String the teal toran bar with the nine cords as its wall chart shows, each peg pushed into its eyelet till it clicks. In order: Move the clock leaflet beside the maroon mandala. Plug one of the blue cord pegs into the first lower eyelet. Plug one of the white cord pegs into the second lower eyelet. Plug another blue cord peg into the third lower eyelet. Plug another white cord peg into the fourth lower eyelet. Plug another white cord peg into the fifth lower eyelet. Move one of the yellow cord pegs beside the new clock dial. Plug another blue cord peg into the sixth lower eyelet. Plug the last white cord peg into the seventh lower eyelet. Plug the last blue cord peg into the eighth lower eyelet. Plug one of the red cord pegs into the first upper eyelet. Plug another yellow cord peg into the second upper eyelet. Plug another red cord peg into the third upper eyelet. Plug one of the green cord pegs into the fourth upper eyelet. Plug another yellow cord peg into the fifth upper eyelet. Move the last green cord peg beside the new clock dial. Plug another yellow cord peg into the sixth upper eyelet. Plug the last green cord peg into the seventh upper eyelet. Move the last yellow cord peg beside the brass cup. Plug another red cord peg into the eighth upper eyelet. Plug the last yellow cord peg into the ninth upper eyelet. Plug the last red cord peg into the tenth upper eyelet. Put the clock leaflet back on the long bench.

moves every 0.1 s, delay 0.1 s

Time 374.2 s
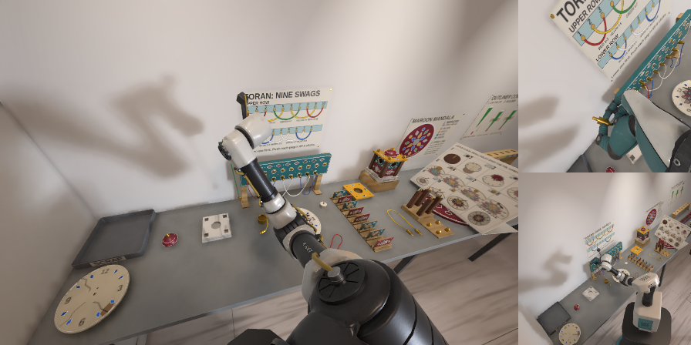C536 R471568390417544533552543574001t518534606i519557608m507545563r490543556l478542551e527606325 E455535

hold
hold
hold
hold
hold
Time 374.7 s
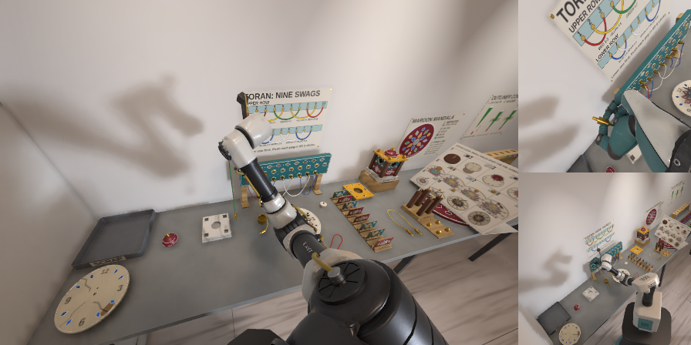C536 R471568390417544533552543574001t518534606i519557608m507545563r490543556l478542551e527606325 E455535

hold
hold
hold
hold
R501503498499499499500
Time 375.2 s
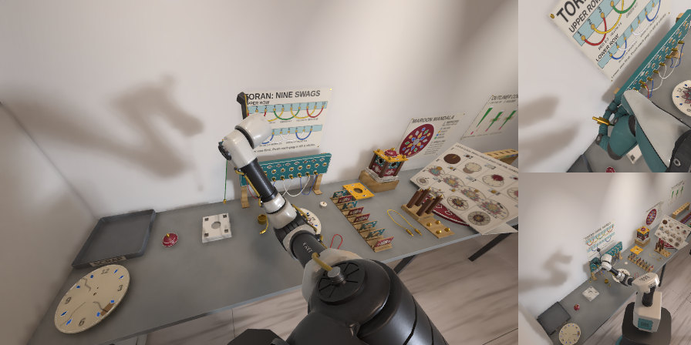C536 R471568390417544533552543574001t518534606i519557608m507545563r490543556l478542551e527606325 E455535

R503508498498499497500
R505514499496498496500
R504517499495497496500
R501519498495497497500
R497519496495497499500
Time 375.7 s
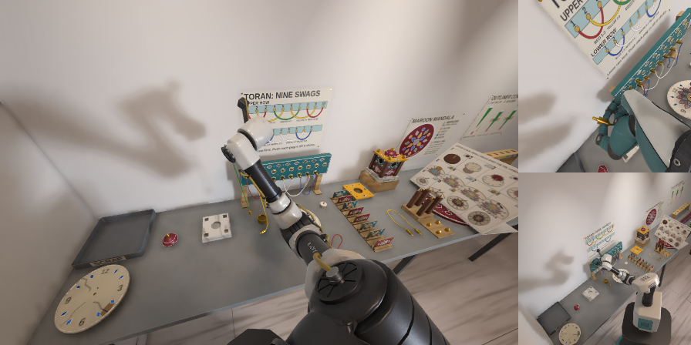C536 R473575390418550528552545573001t518534606i519557608m507545563r490543556l478542551e532606325 E455535

R496519495495497499500
R498520495494496499500t501507497i501492495
R501521496494496497500t501504499i501494497r500500499
R504520496494497497500t501503499i501495498
R502518495494497498500r499500500
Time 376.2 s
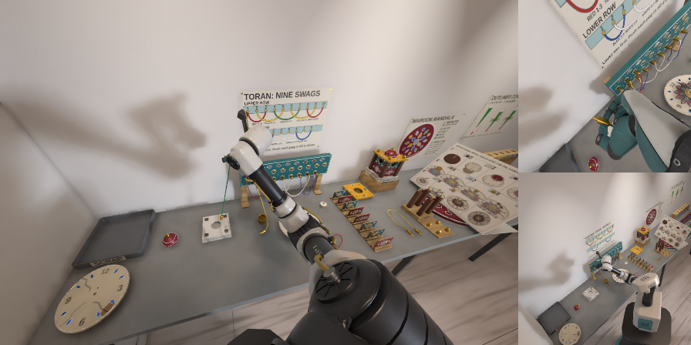C536 R472585389418554518549550571002t519534606i518557608m507545563r490543556l478542551e537607323 E455535

R500519495494498499500t501504498m500500501r500500501
R502523497493499498500l501499501
R508526501493502496500
R519523505494505494500
R529518509495507492500
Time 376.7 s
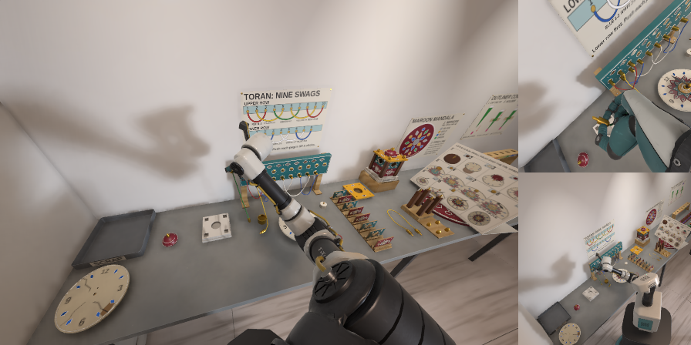C536 R475597388420559512551556566002t519534606i518557608m507545563r490543557l478541552e543608321 E455535

R542514514495509490500
R550512518495512488500
R557512520495514488500
R558513521494515488500
R558515521494516490500
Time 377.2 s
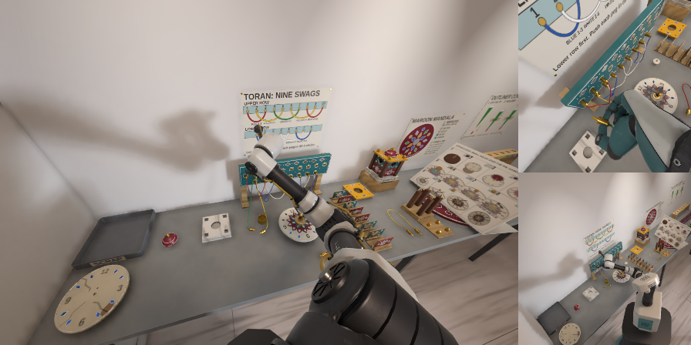C536 R497605396434572519570551550002t519534606i518557608m507545564r490543557l478541552e557600323 E455535

R555516520493517492500i501495497
R548516517495516494500
R539515515496513496500
R527518513497510498500
R517522513498507501500
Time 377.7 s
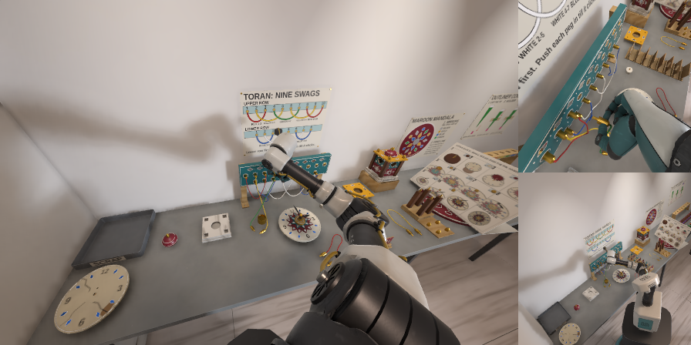C536 R521614405447581526584547527002t519534606i519557608m507545564r490543557l478541552e569590323 E455535

R508523514499505503500
R504521516500504503500t500504498
R500514518
R496507517
R495501511t500506498i501494496r500500499
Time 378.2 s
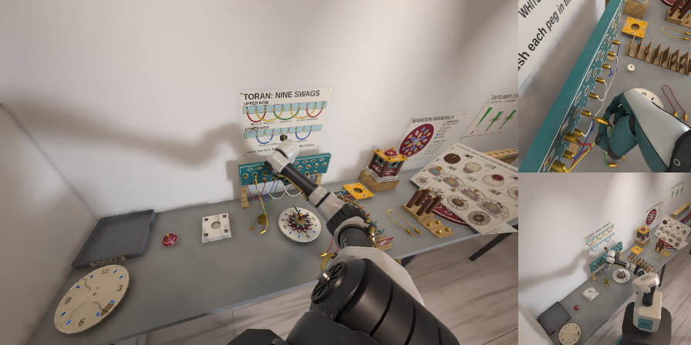C536 R524624413446579529584550520002t519534606i519557608m507545564r490543557l478541552e564595323 E455535

Ri501493496m500500499l500501499
Rt500504498i501495497
hold
hold
Rm500500501l500499501
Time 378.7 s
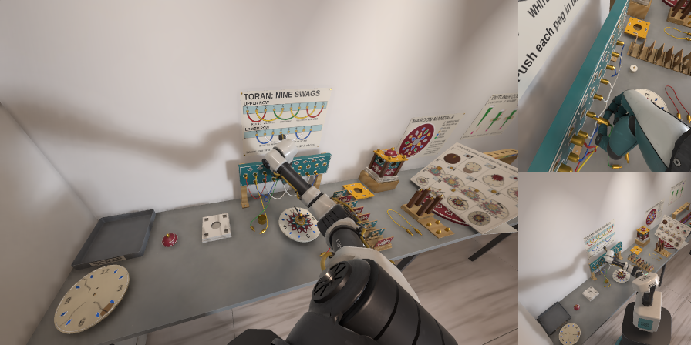C536 R523624415447579529585550520002t519534606i518557608m507545563r490543556l478542551e558598324 E455535

hold
hold
R499498504496499499500
R498499508491498499500
R497499509490498499500
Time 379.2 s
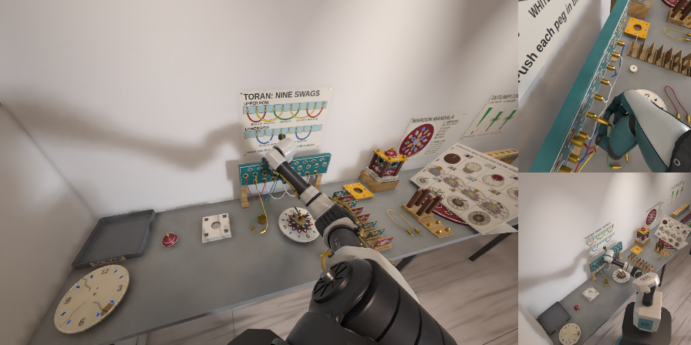C536 R523624417447580526585550519002t519534606i518557608m507545564r490543556l478541552e556598325 E455535

R496499507493498499500t500505498i501494497
R497498505497499499500t500504499i501495498m500500499l501501500
R499498503499500499500
R499498503l501500500
R499497503i501495497m500500501
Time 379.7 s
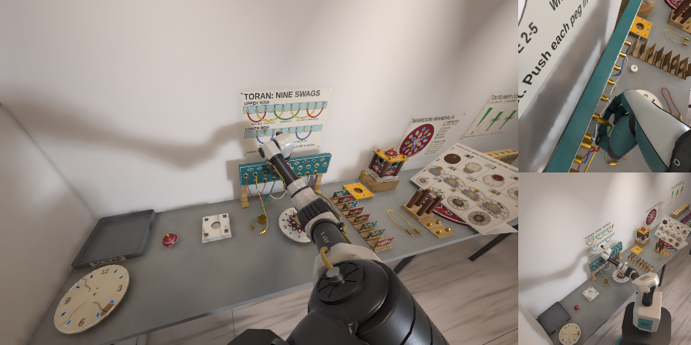C536 R523625419447583518585550516002t519533607i519557608m507545563r490543556l478542551e544596329 E455535

R498497503
R499498502
R499498501
hold
Rt501506497i501495497
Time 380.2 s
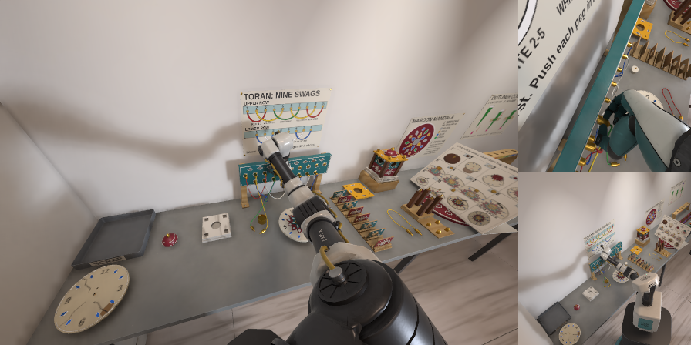C536 R522624421447583518585550516002t518533607i519557608m507545564r490543556l478541551e541595331 E455535

Rt501507497i501494497m500500499
Rt501508496i501493496
Rt501509496i501492496
R499498500t501510495i502491495
R499498501
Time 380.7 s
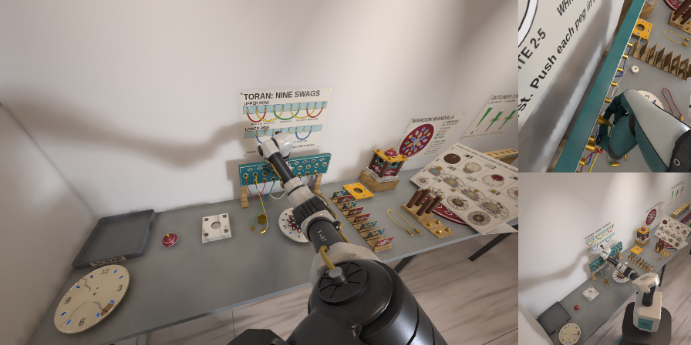C536 R522624421447583518585550516002t518534606i518557608m507545563r490543556l478541551e541595331 E455535

R499498502l500500499
R499498501t502509496
hold
hold
Rt501505498i501495497
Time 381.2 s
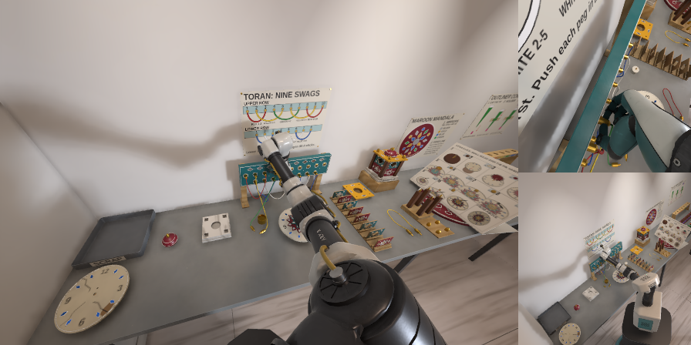C536 R522624422447583518585550516001t518534606i519557608m507545563r490543556l478541551e540595331 E455535

R500498499t499500500i500499500
R500498498t500498500i500502500
R500498497t500496501i500503500
R500499491t500497501
R501499486t500499500
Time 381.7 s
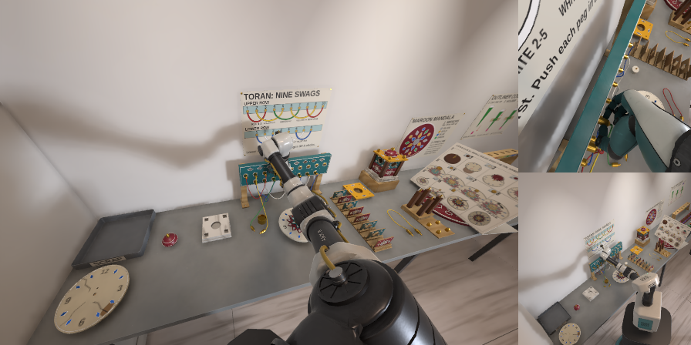C536 R522625422447583518585550516006t517531607i519560608m507545563r490543556l478541551e540595331 E455535

R502500483t500502499
R502500485t500502499
R501500490i499501500m500499504r500499504l501498502
Rm500498507l501498505
R500498498m500498508r500498507l500499504
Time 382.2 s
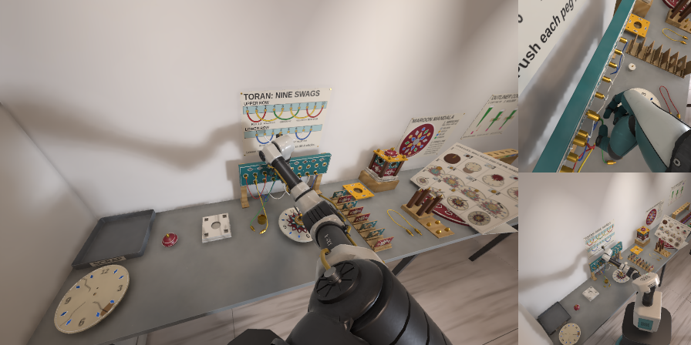C536 R522625416447583519585550516005t518532606i519561608m507544565r490542558l479540552e547598328 E455535

Rm500500506l500500506
Rm500501504r500500503l500500504
Rt500505500i500495500m499501503r500499504l501499504
hold
Ri500495500m500500501l500500501
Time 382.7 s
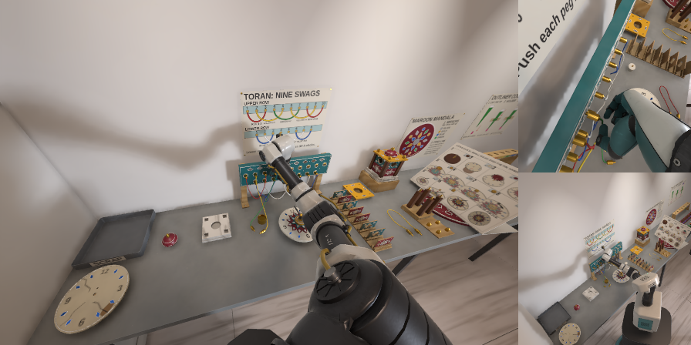C536 R523625416447583518585550516001t517535606i518559608m506543573r490540565l479539559e548598328 E455535

Ri501495500
Ri501495499
Rt500496500i500499499
Rt500501499i500497498r500501499
Rt500503500i500496499
Rt500503500i500496500
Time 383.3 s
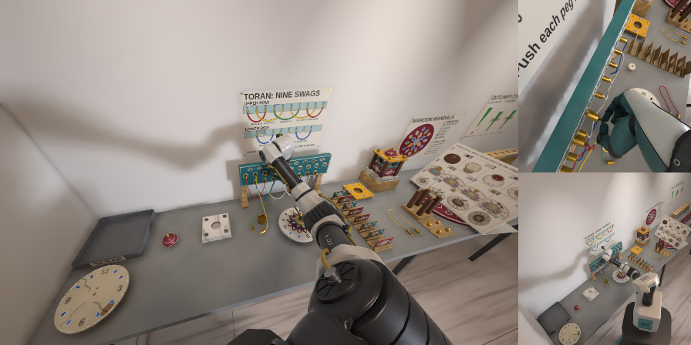C536 R523625416447583518585550516000t517536606i519554607m507543574r490540566l478539559e548598328 E455535

R499498499t500504500i500497500
R499498501t500504500i501496499r500500501
R498497504
R498496507t500505500
R497497509t500505499
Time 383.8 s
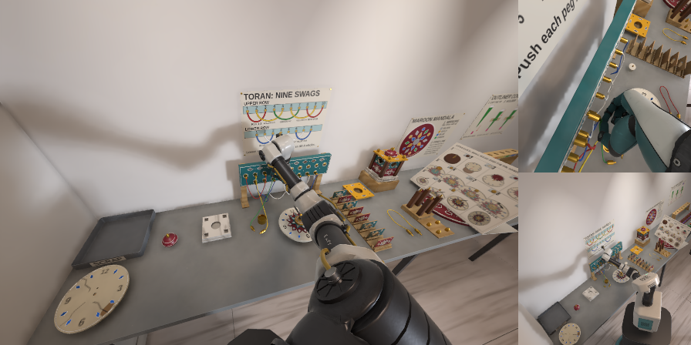C536 R522625417447583518585550516000t517539607i520551608m507543574r490541566l478539559e547597328 E455535

R497497509t500506499
R497498507t501506499
Rt501504499i500499499
Rt502506496i501494496m500500499r500500499l500500499
Rt503511492i502490493m500500497r500500497l501500497
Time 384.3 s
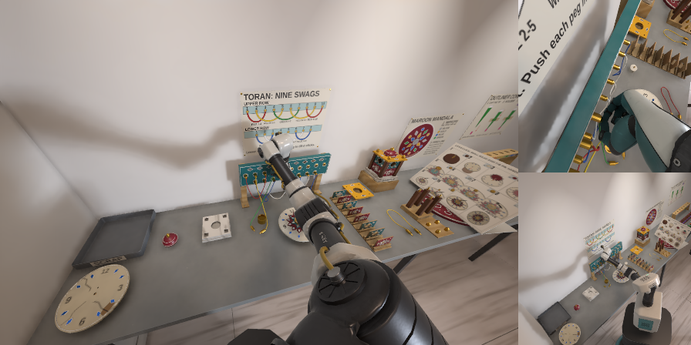C535 R522625420447583518585550516000t516541608i520552609m507543574r490541566l478539559e542596331 E455535

Rt503513491i502487491
Rm500500497r500500497
Rm500500497r500500497l501500498
R498498503m500500497l501500498
Rm500500497r500500497l500500498
